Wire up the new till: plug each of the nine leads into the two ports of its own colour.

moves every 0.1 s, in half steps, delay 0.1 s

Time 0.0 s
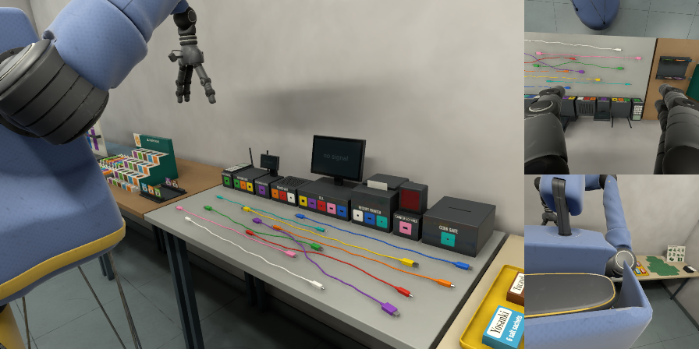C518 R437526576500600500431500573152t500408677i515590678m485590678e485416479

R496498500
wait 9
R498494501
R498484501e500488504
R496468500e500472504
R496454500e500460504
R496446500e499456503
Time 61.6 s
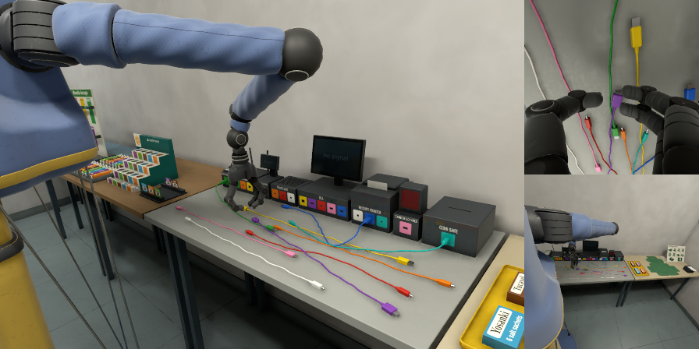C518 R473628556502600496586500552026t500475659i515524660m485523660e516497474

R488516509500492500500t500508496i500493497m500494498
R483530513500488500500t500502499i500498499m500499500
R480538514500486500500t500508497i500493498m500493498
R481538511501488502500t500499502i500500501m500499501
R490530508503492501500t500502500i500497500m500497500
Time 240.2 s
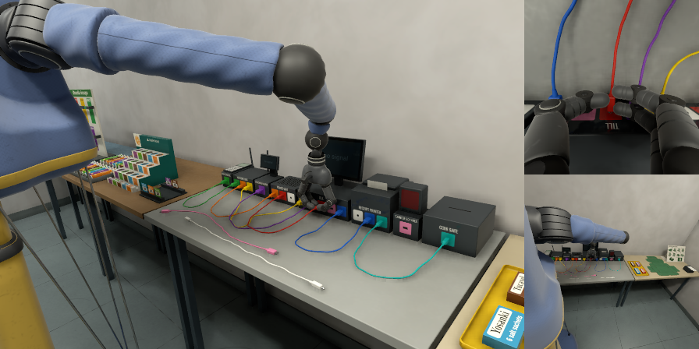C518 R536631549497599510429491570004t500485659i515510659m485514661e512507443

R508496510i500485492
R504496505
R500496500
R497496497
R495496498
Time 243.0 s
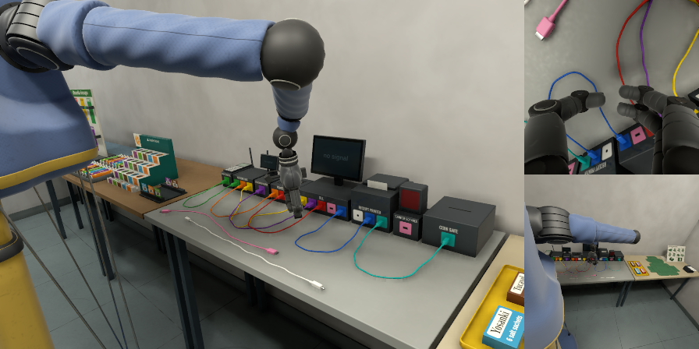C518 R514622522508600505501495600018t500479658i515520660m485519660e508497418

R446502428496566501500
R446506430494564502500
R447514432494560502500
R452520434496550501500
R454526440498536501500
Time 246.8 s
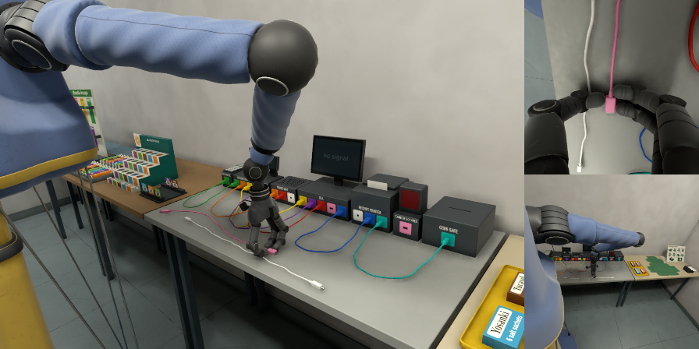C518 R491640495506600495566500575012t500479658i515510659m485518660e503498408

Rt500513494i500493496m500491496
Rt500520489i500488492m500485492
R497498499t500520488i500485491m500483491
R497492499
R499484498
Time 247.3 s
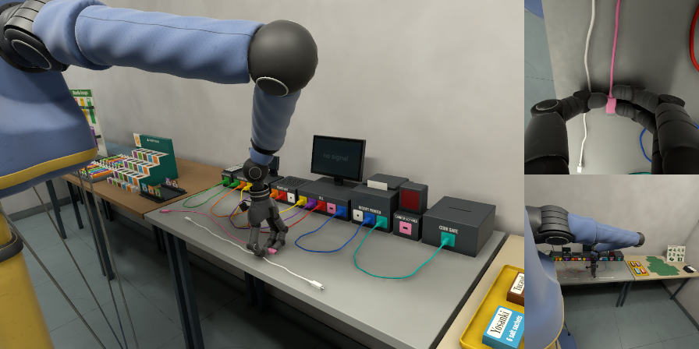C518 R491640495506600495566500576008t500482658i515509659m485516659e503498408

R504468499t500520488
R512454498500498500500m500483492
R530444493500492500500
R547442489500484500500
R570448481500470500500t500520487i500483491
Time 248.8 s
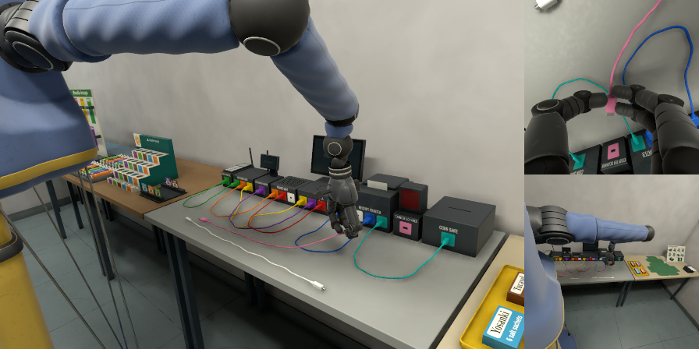C518 R550622481507600503471499596007t500483659i515509660m485516660e499482396

R609512513499442498500
R601518520500452496500
R584524520499466496500
R558524519499482496500
R543522518
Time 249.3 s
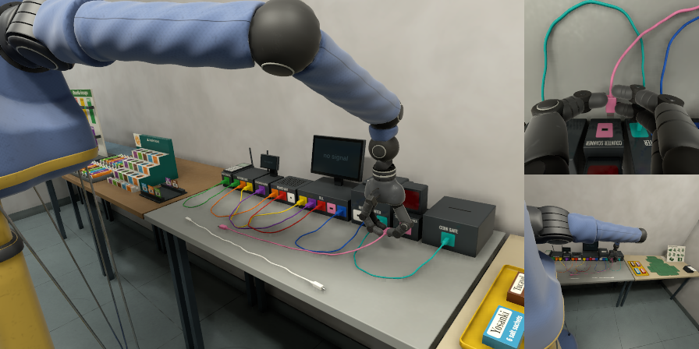C518 R578627484505600506432499574007t500483659i515509660m485516660e505491409

R528516511499498498500
R516510509t500521487m500482491
hold
R499498503
hold
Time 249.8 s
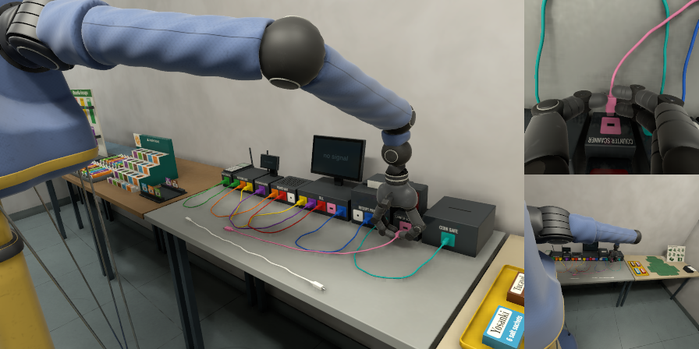C518 R586631487505600506430499571007t500483659i515509660m485516661e507496417

hold
hold
R505496509501502508500
R513496519501502515500
R518496525501502515500
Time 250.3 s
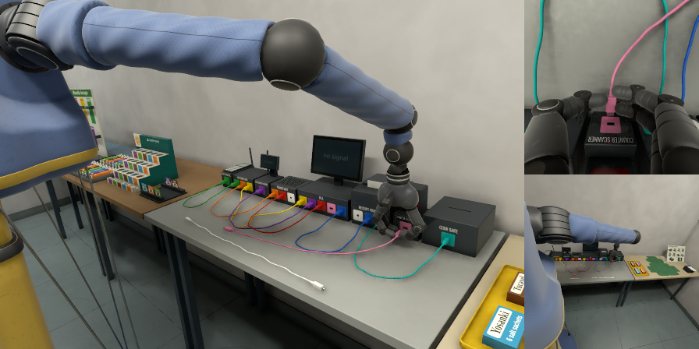C518 R586631488502600507430497572007t500483659i515509660m485516661e508497419

R517496522501500508500
R512496515
R507494508
R505494509
R508496510502500499500
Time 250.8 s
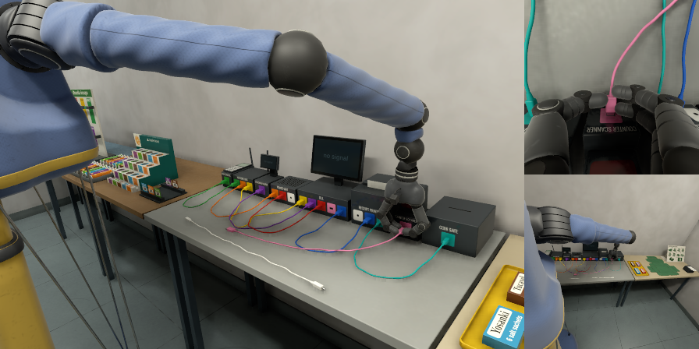C518 R590631492496600507431492572007t500483659i515509660m485516661e510501428

R511498513
R511496513501500497500
R509496514
R508496510i500482489m500481489
hold
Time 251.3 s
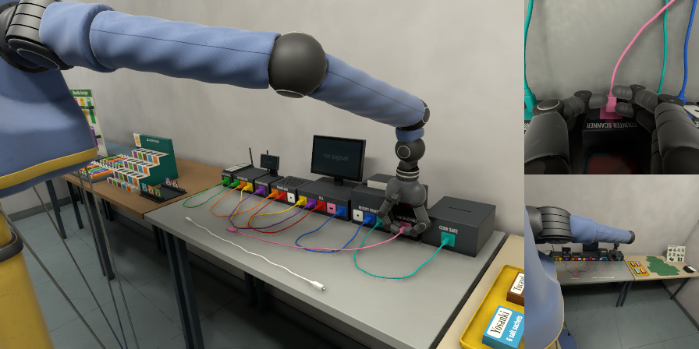C518 R591631493497600508430492571007t500483659i515509660m485516661e511502430

R505496507
R501496504
R498496501
R498496501
hold
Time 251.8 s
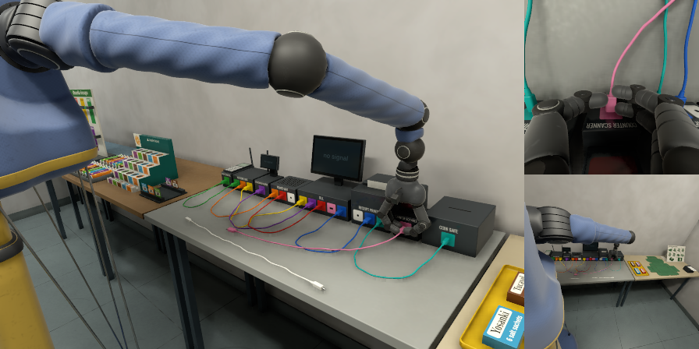C518 R591631493497600508430492571007t500483659i515509660m485516661e511502430

hold
Rt500519488i500485491m500483491
Rt500509494i500496496m500492495
Rt500498499i500508499m500502498
Rt500493500i500513500m500506499
Rt500492500i500514501m500506499
R496494501i500508501m500505500
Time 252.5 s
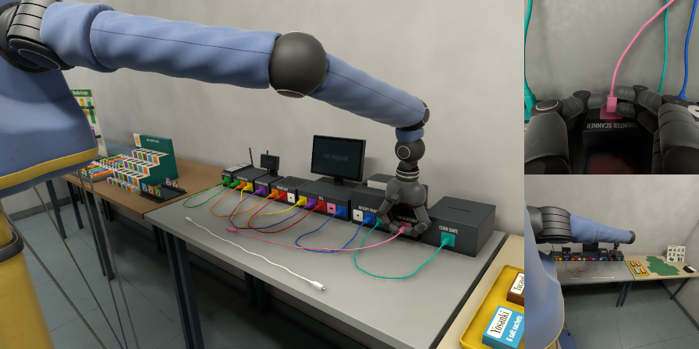C518 R591632493497600508430492571014t500481659i515515659m485519660e511502429

Rt500499499i500502500m500504500
Rt500501500
R496490500
R491478499
R473468497500498500500m500501501
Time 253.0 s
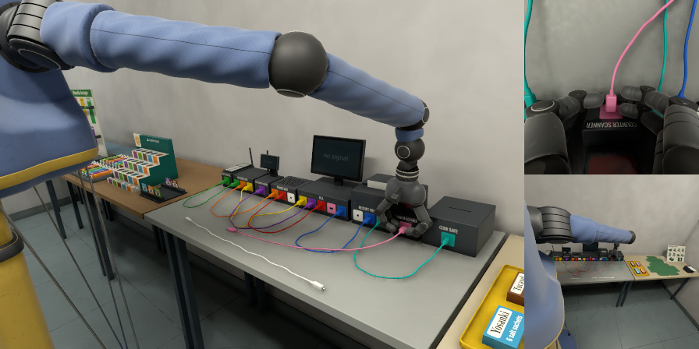C518 R591631493497600508430492571024t500476659i515522660m485523660e510501429

R448460498500492500500m500500501
R416462499499480498500m500498500
R389470507499466498500
R373478515499456498500
R367482526500448500500
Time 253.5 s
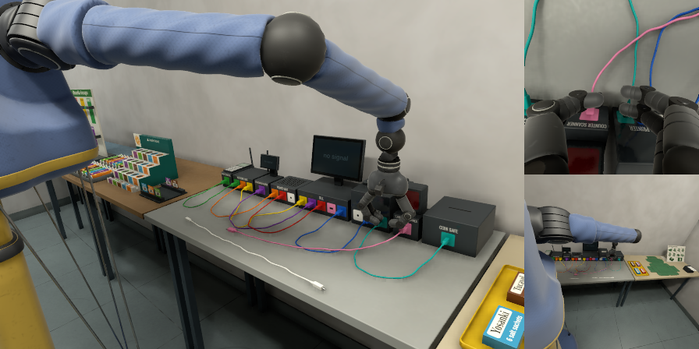C518 R576623494498600507421494561024t500476659i515522660m485523660e507494416

R365486533502446499500
R366488537501444497500e492484479
R366490541501444497500e496490489
R367490545502444499500e500498500
R368494547502444499500e503506508
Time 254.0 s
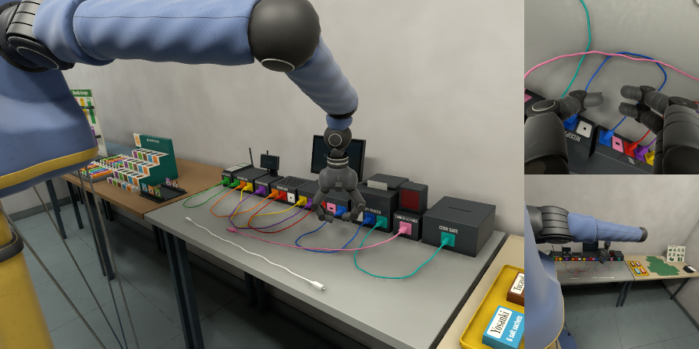C518 R542620502499600506402498518023t500476659i515522660m485522660e504488407

R369496550502446499500
R370500552502446499500
R373502554502446499500
R373504554502446499500
R373506554504446499500
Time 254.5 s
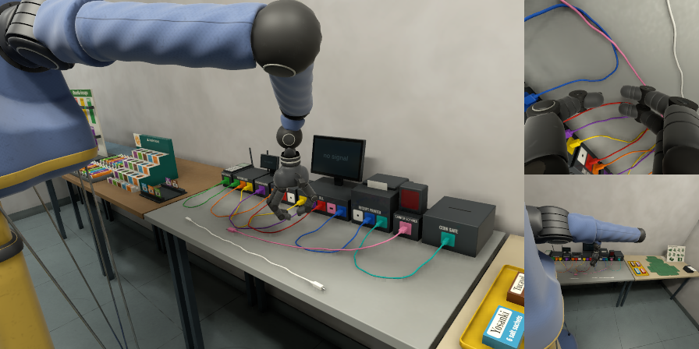C518 R509620515498600506405500470023t500476659i515522660m485522660e506491411

R375508553504446499500e514534550
R375510555504446499500e516536560
R382510555502454499500
R390514547503464501500
R405520537503478501500
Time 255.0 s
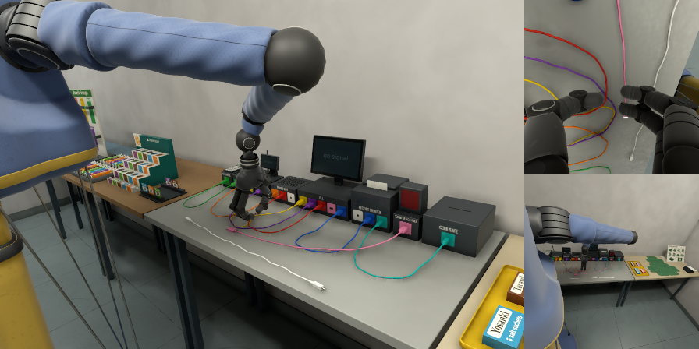C518 R477623529497600508429503430023t500476659i515522660m485522660e509502426

R423524528
R441522520500498500500
R461516515
R477508508
hold
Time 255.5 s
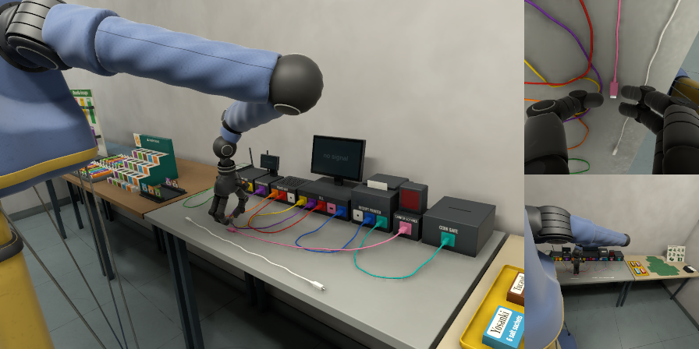C518 R459629536496600508437504423023t500476659i515522660m485522660e510512438

hold
hold
hold
R499504498t500499500i500501500m500501500
R502512495
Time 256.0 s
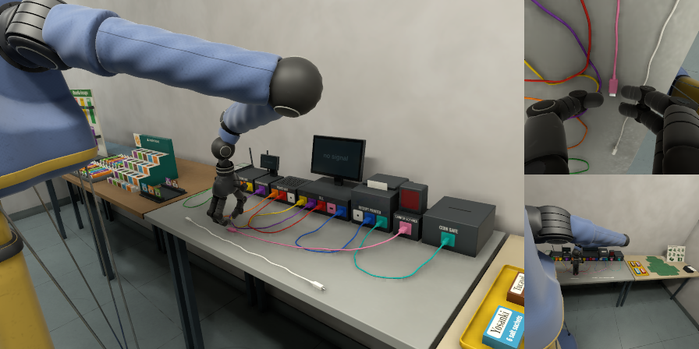C518 R458629537496600508437504423023t500476659i515522660m485522660e510513439

R507524489
R508530488t500499500
R507530491
R504526494501500502500
R499520496
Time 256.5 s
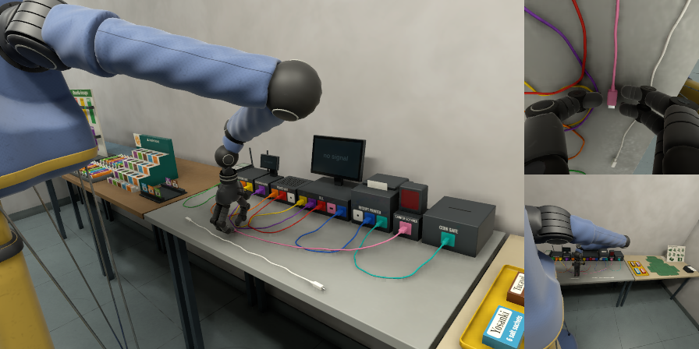C518 R461637535496600508437503423026t500475659i515523660m485523660e509514437

R497510499
hold
hold
R497498499
hold
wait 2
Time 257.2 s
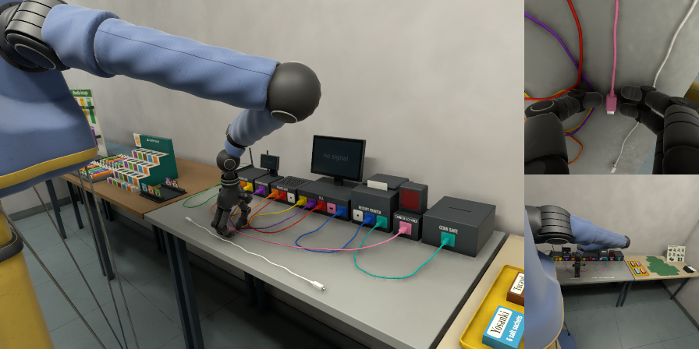C518 R461639534495600508437503423026t500475659i515523660m485523660e509515436

Rt500505500i500495500m500495500
hold
Rt500505500i500495500m500495500
Rt500503500i500495500m500495500
Rt500503500i500495500m500495500
Rt500503500i500495500m500495500
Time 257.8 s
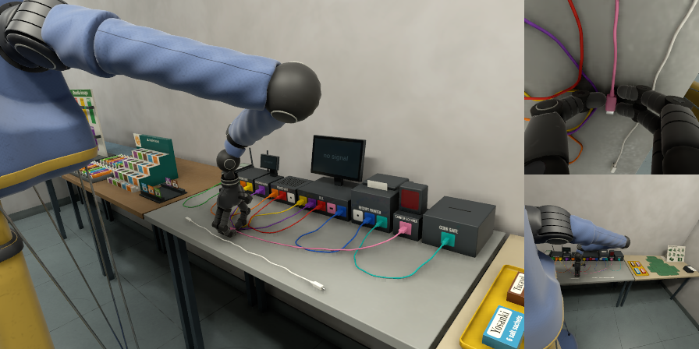C518 R461639534495600508437503423014t500481659i515517660m485517660e509515436

Rt500498500i500495500m500501500
Ri500495500
Ri500495500
Ri500495500
Rt500505498i500498498m500497498
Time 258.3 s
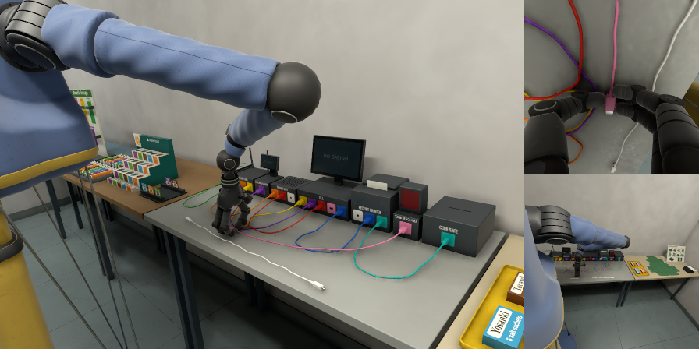C518 R461639534495600508437503423012t500479659i515509660m485517660e509515436

Rm500496498
R496494501i500499499m500496499
R496488501t500504499
R500476500499502498500m500496499
R508462497t500505498i500496498
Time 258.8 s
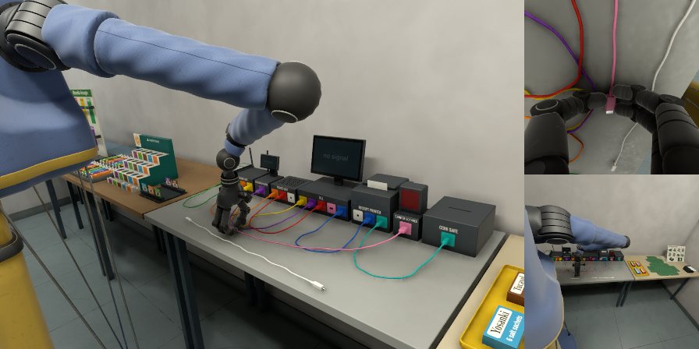C518 R461638535495600508436503423008t500482658i515510660m485515660e509515436

R520450497500508500500t500505498m500496498
R538444494500518500500e505456473
R555448488500532500500t500506497i500494497m500494497
R569458485500546500500
R578472482498556501500t500507496
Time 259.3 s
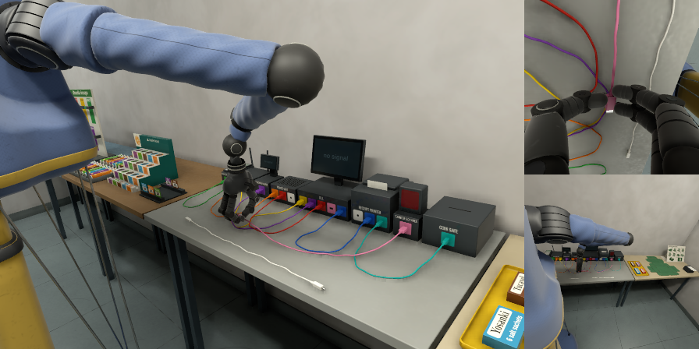C518 R471626533497600509424504435008t500482658i515510660m485515660e510507431

R584482480500562500500
R585488481500564500500t500508496i500493496m500493497
R587492481500566500500
R587494487499564498500t500509495i500492495m500492496
R588496491499564498500
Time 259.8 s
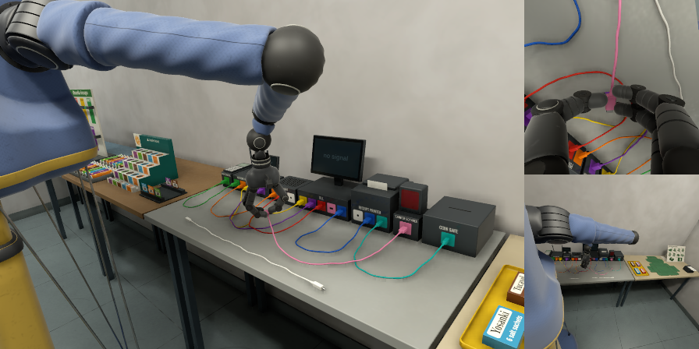C518 R493623528501600509401502486007t500483658i515510661m485515660e508500421

R587498498499564498500
R588500502499566498500t500511495i500491495m500491496
R586504509499564498500e506502517
R585508517501564497500t500511494i500490494m500490495
R583510523501560497500
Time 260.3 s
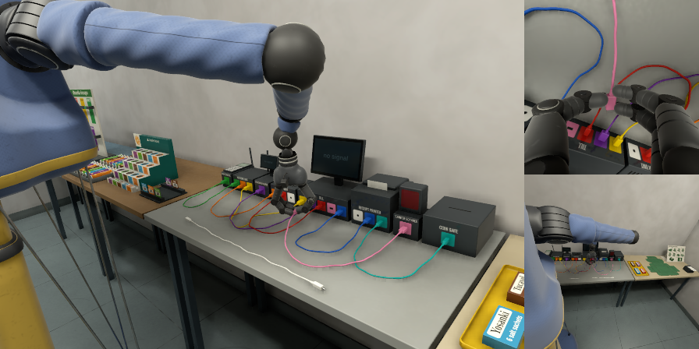C518 R517624528506600507410502543007t500483659i515510661m485515661e509499422

R576516525499550498500t500512493i500489493m500489494
R563520526499536498500
R551522524499520498500
R539518518501508497500t500513492i500487493m500488494
R524512513501502497500
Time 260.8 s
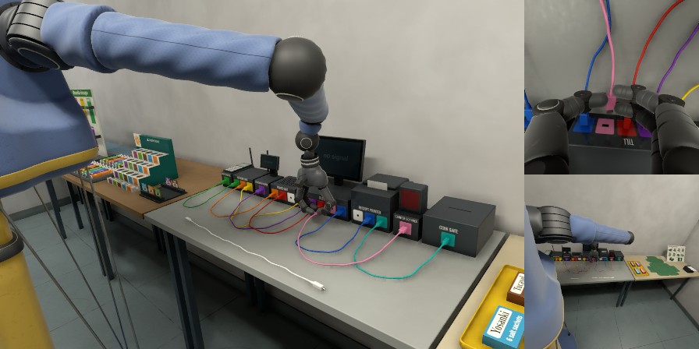C518 R535629535508600504429503571007t500483659i515510661m485515661e510504431

R511504507t500514491i500487492m500487493
hold
Rt500516490i500485491m500485492
hold
R497498499
R501496502501500504500t500518489
